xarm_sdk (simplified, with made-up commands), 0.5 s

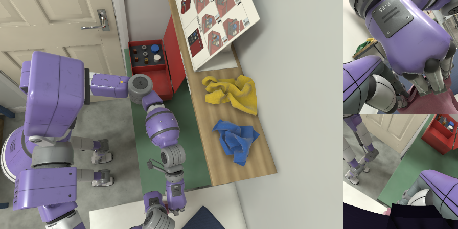R 368 -309 257, 1 -37 -93, -2 93 -37, 0, tips 13 41 124, 21 49 125, 2 50 126, -12 45 121. L 447 -308 258, 0 -37 -93, -1 93 -37, 0, tips 14 -43 124, 22 -53 125, 6 -52 127, -13 -47 122. Base. Camera 364 -247 1113, 15 34 -93, 98 -15 11
right.set_servo_cartesian([367.8, -309.3, 257.4, -158.0, -0.1, -178.8])
right.set_gripper_position(0)
right.move_thumb(12.8, 40.9, 124.4)
right.move_index(21.5, 48.8, 125.1)
right.move_middle(1.8, 49.5, 126.5)
right.move_ring(-12.2, 45.2, 120.7)
left.set_servo_cartesian([447.4, -308.0, 257.8, -158.2, -0.1, -179.3])
left.set_gripper_position(0)
left.move_thumb(13.7, -42.7, 123.8)
left.move_index(21.9, -52.6, 125.1)
left.move_middle(6.1, -52.3, 127.1)
left.move_ring(-12.8, -46.9, 122.0)
base.move(0.0, 0.0, 0.0)

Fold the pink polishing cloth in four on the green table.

right.set_servo_cartesian([367.0, -282.1, 227.9, -154.1, -0.1, -178.9])
right.move_thumb(21.0, 81.4, 101.0)
right.move_index(18.5, 24.7, 112.1)
right.move_middle(5.0, 35.5, 117.7)
right.move_ring(-11.3, 41.6, 118.7)
left.set_servo_cartesian([447.7, -281.4, 227.2, -154.0, 0.0, -179.3])
left.move_thumb(20.9, -80.1, 101.8)
left.move_index(19.0, -30.5, 113.9)
left.move_middle(4.9, -37.7, 118.5)
left.move_ring(-12.7, -46.7, 122.0)
